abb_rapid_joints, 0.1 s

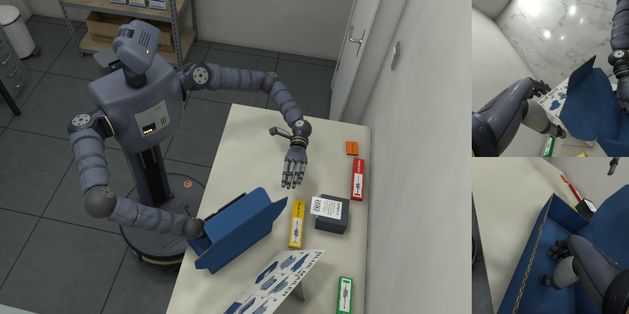R joints 101 19 -134 88 -36 20 126, 525 -10 18, 1 1 -100, 17 99 1, 41, tips 14 17 125, 21 75 126, 4 72 126, -13 72 122, -27 74 109. L joints 40 62 -35 97 -40 32 111, 596 234 247, 49 -61 -62, -36 51 -78, 90, tips 15 6 125, 21 -99 125, 4 -99 125, -12 -100 121, -28 -99 105. Torso joints 693. Base. Camera 1076 -374 1437, -46 37 -81, 61 79 1
T_ROB_R: MoveAbsJ [101.2,19.0,-133.8,88.2,-35.8,19.7,125.8], vmax, fine, tool0;
T_ROB_R: g_MoveTo 41.5;
T_ROB_R: Set_thumb [14.4,17.0,124.8];
T_ROB_R: Set_index [20.8,74.6,126.0];
T_ROB_R: Set_middle [4.0,72.5,125.9];
T_ROB_R: Set_ring [-13.0,71.6,121.9];
T_ROB_R: Set_little [-27.5,73.6,109.4];
T_ROB_L: MoveAbsJ [40.0,62.5,-35.2,97.0,-40.0,32.2,110.9], vmax, fine, tool0;
T_ROB_L: g_MoveTo 89.9;
T_ROB_L: Set_thumb [15.0,5.7,124.6];
T_ROB_L: Set_index [21.3,-99.1,125.4];
T_ROB_L: Set_middle [4.0,-99.4,125.3];
T_ROB_L: Set_ring [-12.3,-99.6,121.3];
T_ROB_L: Set_little [-27.7,-98.6,105.3];
Set_torso [692.8];
Set_base [0.0,0.0,0.0];

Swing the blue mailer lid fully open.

T_ROB_R: MoveAbsJ [99.2,19.4,-133.6,87.3,-36.1,19.9,124.7], vmax, fine, tool0;
T_ROB_R: g_MoveTo 50.1;
T_ROB_R: Set_thumb [15.6,10.5,124.7];
T_ROB_R: Set_index [20.8,76.6,126.0];
T_ROB_R: Set_middle [3.2,74.1,126.1];
T_ROB_R: Set_ring [-13.0,71.7,122.0];
T_ROB_R: Set_little [-27.5,73.7,109.4];
T_ROB_L: MoveAbsJ [53.7,52.4,-42.0,76.6,-42.5,50.8,112.3], vmax, fine, tool0;
T_ROB_L: g_MoveTo 89.8;
T_ROB_L: Set_thumb [15.1,5.3,124.4];
T_ROB_L: Set_index [21.3,-99.0,125.4];
T_ROB_L: Set_middle [4.1,-99.6,125.3];
T_ROB_L: Set_ring [-12.3,-99.7,121.3];
T_ROB_L: Set_little [-28.0,-100.0,104.6];
Set_torso [691.9];
